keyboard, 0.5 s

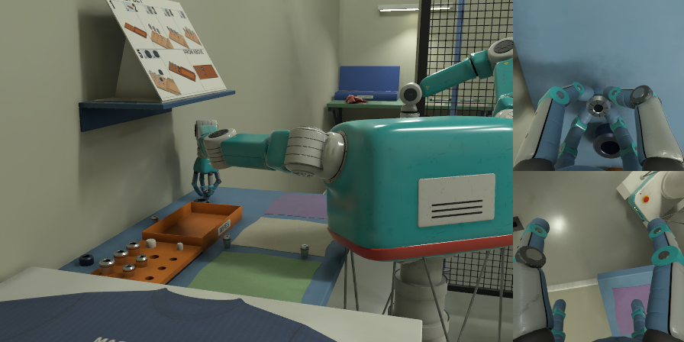R 486 346 1691, 0 100 0, -96 0 -27, 126, tips 0 -73 123, 72 0 123, 0 72 123, -72 0 123. L -173 459 1734, -4 99 10, 90 -1 44, 20, tips 0 17 122, 17 0 122, 0 -16 123, -17 0 123. Base. Camera 488, 0 22 98, 100 1 0

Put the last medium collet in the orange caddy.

L> d2 r26 s4 x15
